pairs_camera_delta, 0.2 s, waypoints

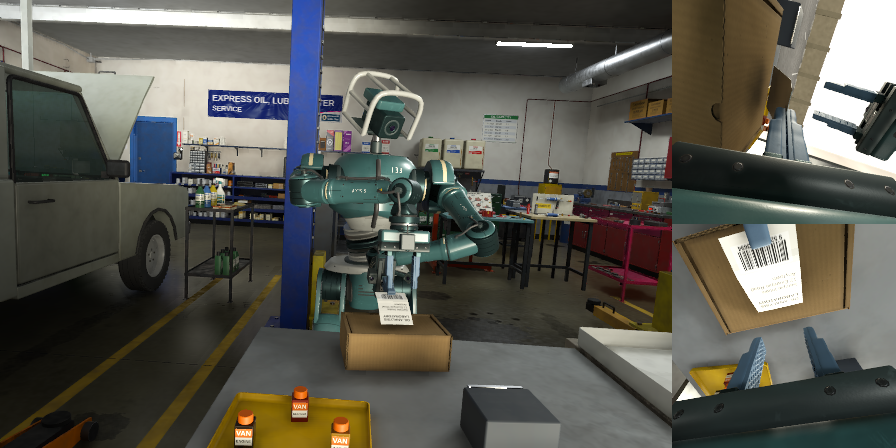R 150 135 1025, -4 100 0, 100 4 9, 46. L 138 174 1132, 7 33 -94, 7 -94 -33, 0. Base. Camera 1243, 5 -99 -12

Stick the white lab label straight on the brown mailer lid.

R: position x=+0 y=+0 z=+0 | L: position x=+0 y=+0 z=+0 rotation rx=+0.0 ry=+0.1 rz=+0.0 grip=+1
